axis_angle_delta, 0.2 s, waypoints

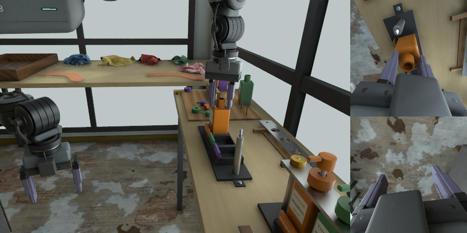R 391 24 751, 0 0 -100, 0 -100 0, 94. L 374 499 921, 0 0 -100, 70 72 0, 41. Base. Camera 938 128 1163, -85 34 -40, 37 93 1

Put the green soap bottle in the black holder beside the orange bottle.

right position: 0.0 0.0 0.0
left position: 0.0 0.0 1.7
base: 0.0 0.0 0.0
